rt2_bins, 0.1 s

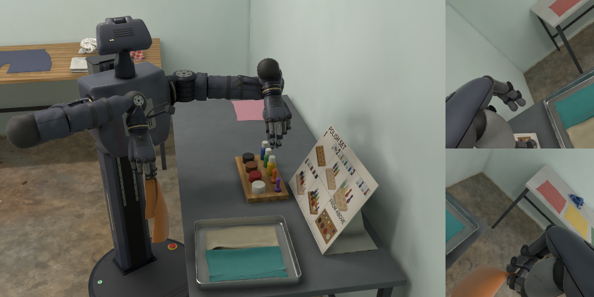R 428 -128 307, -2 1 -100, 93 -36 -2, 0, tips 17 33 124, 24 45 124, 6 44 124, -10 43 56, -22 42 51. L 571 227 372, 10 -4 -99, -88 45 -10, 50, tips 15 -14 124, 24 -79 126, 7 -80 125, -10 -40 66, -22 -39 59. Base. Camera 1482 -632 1070, -70 51 -50, 60 80 -1

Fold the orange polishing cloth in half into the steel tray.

0 129 130 138 127 127 129 255 128 128 128 128 128 128 128 128 128 128 128 128 128 128 128 128 128 128 128 128 128 121 128 128 128 128 128 128 128 128 128 128 128 128 128 128 128 128 128 128
